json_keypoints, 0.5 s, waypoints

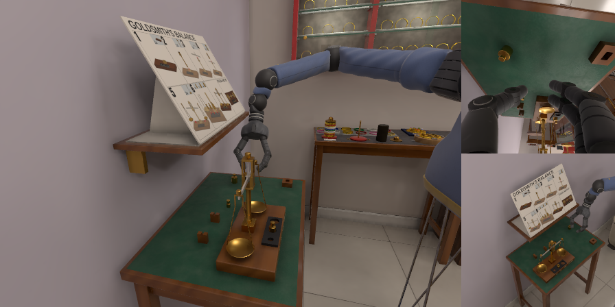R 694 -290 95, 6 52 -85, -100 7 -2, 39, tips 0 -32 177, 15 30 178, -15 30 178. Base. Camera 616 604 462, 17 -93 -33, -99 -16 -4
{"arm": {"points": [687.8, -352.1, 197.4, 724.0, -292.1, 95.6, 664.8, -287.6, 94.4], "thumb": [0.0, -31.7, 176.8], "index": [15.2, 30.1, 178.0], "middle": [-15.2, 30.4, 178.3]}, "base": [0.0, 0.0, 0.000]}

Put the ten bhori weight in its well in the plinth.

{"arm": {"points": [751.6, -417.7, 164.8, 792.6, -360.1, 63.5, 744.2, -329.4, 78.6], "thumb": [0.0, -31.8, 176.9], "index": [15.2, 30.0, 178.0], "middle": [-15.2, 30.7, 178.3]}, "base": [0.0, 0.1, 0.000]}
